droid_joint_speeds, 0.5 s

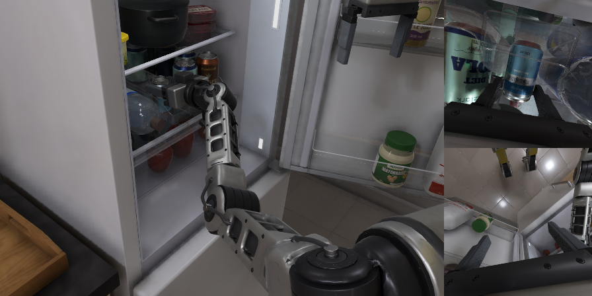R joints 154 12 -126 72 -28 100 -135, 397 -75 271, 0 0 -100, 0 100 0, 110. L joints 63 1 -24 50 -37 -52 55, 776 221 78, 90 41 -17, -42 91 0, 62. Torso joints 400. Camera -142 452 521, 76 -34 -56, -38 -92 5

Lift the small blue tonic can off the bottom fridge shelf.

[0.00, 0.00, 0.00, 0.00, 0.00, 0.00, 0.00, 0.00, 0.01, 0.00, 0.00, -0.03, -0.01, 0.02, 0.02, 0.51, 0.000]
